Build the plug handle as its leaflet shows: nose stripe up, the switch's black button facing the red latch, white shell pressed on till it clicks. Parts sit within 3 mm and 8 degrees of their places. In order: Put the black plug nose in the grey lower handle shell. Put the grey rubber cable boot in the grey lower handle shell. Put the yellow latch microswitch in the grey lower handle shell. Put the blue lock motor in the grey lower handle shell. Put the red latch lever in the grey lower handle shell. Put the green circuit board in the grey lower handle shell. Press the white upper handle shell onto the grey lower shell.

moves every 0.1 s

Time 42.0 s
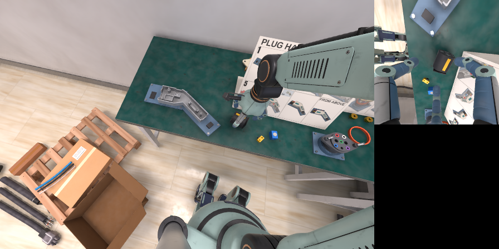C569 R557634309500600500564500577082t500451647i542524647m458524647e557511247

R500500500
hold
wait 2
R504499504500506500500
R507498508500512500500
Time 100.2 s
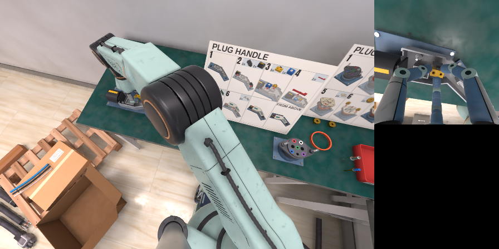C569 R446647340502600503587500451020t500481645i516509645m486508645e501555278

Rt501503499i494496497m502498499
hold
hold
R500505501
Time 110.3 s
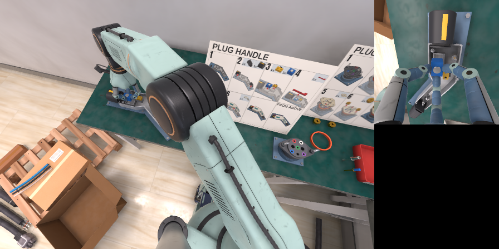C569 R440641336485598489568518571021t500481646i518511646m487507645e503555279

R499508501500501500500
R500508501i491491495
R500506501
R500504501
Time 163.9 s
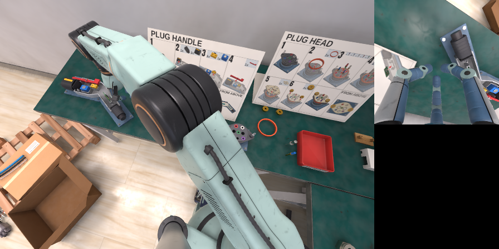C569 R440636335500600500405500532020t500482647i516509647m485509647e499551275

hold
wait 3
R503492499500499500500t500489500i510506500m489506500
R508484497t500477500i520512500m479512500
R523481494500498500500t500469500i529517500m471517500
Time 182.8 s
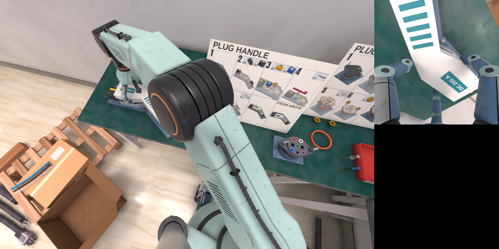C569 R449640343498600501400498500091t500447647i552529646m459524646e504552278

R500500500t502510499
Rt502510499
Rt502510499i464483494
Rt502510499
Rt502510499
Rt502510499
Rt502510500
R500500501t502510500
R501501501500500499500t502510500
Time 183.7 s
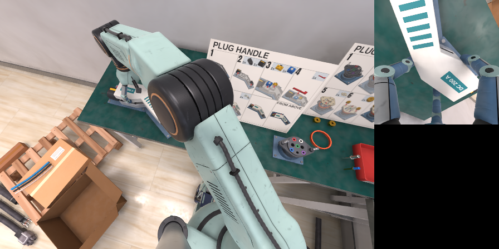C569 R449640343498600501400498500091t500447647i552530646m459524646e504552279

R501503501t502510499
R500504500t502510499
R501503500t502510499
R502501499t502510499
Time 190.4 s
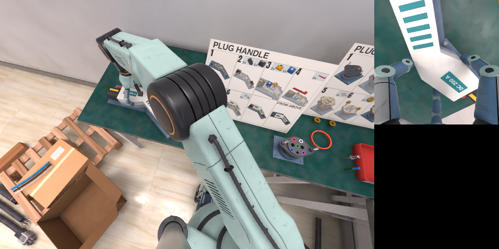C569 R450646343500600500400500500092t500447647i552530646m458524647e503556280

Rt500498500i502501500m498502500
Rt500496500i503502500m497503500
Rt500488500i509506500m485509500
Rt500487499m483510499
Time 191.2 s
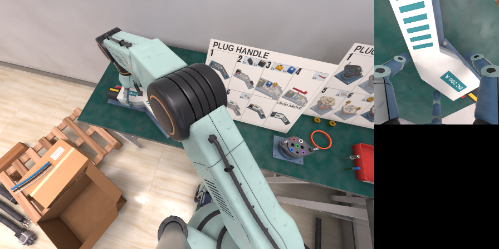C569 R450646343500600500400500501117t500434646i558533646m442533646e503556280

R500495500
R500486500
R500472499
R500460499
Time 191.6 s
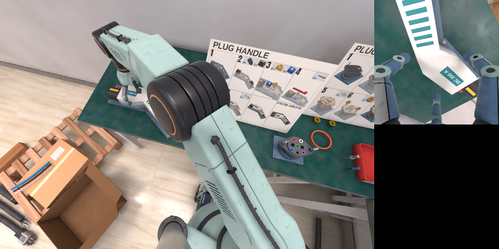C569 R450639343500600500400500501117t500434646i557533646m443533646e504553279

R499454496
R497453490500500500500
R496461488
R497475490
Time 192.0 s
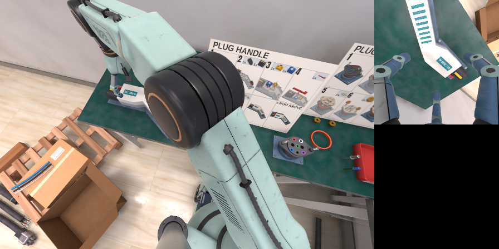C569 R449620339500600500400500501117t500434646i557533646m443533646e505545274

R498487495
R499495498
hold
hold
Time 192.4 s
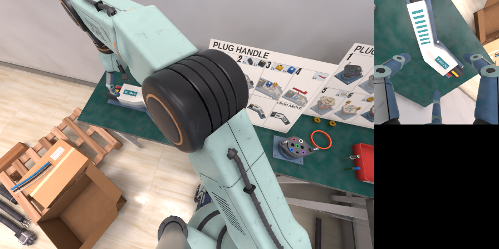C569 R448617338500600500400500501117t500434646i557533646m443533646e505543273

hold
hold
hold
hold
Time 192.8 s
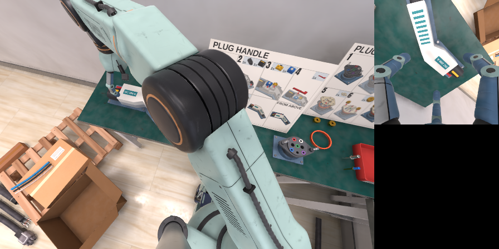C569 R448617338500600500400500501117t500434646i557533646m443533646e505543273

hold
hold
hold
hold
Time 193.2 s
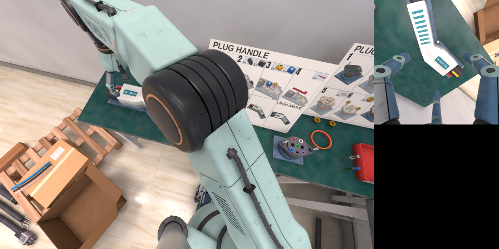C569 R448617338500600500400500501117t500434646i557533646m443533646e505543273

done
